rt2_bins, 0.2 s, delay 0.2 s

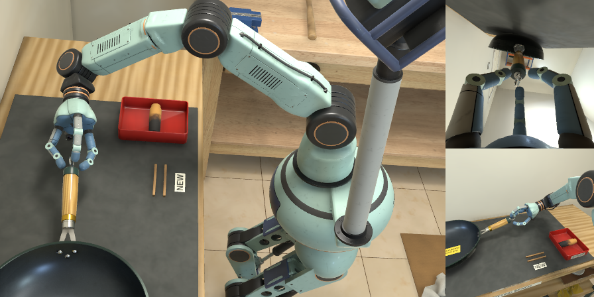R 550 184 137, -15 96 -25, -96 -8 29, 35, tips 0 -26 147, 22 12 146, -23 13 146. Base. Camera 312 1032 1102, -7 -70 -72, -99 -4 13

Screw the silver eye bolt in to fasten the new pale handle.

0 129 128 127 137 45 148 193 128 128 128 128 128 128 128 128 128 128 128 128
